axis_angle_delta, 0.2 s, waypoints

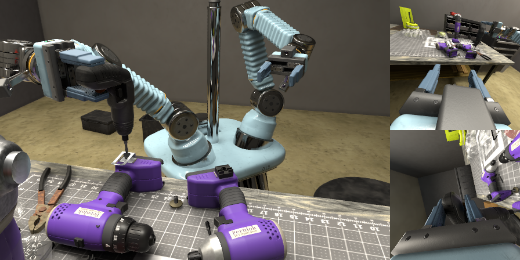R 514 -572 232, 91 42 -2, -3 2 -100, 46. L 431 -110 153, 49 -85 -16, -87 -50 0, 70. Camera 1037 -686 366, -80 45 -40, 49 87 -1

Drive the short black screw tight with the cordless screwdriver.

right position: 0.0 0.2 -0.5; rotation: 0.95 -0.08 0.31 0.2; gripper: 3.6
left position: 0.0 0.0 0.0; rotation: -0.39 -0.16 -0.91 0.1
